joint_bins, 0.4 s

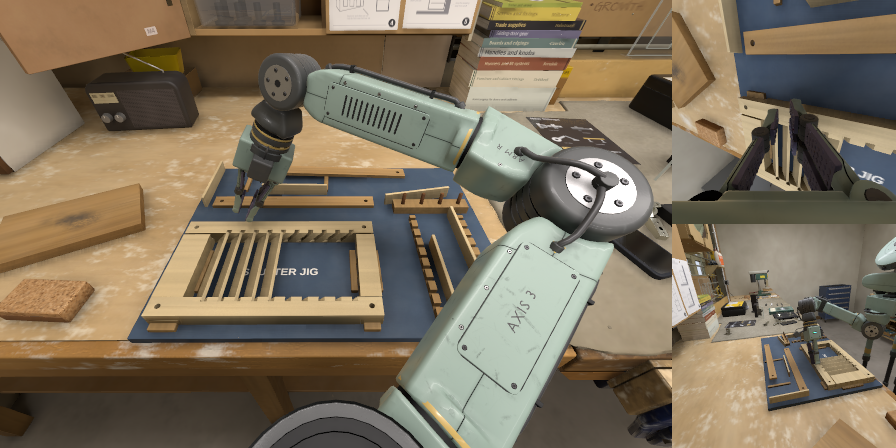R joints 51 108 -74 110 126 -74 -119, 651 171 83, -2 45 -89, 1 -89 -45, 14. Torso joints 600. Base. Head 0 44. Camera 238 0 433, 72 0 -69, 0 -100 0

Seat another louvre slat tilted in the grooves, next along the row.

52 129 112 54 94 78 133 30 128 128 128 128 128 128
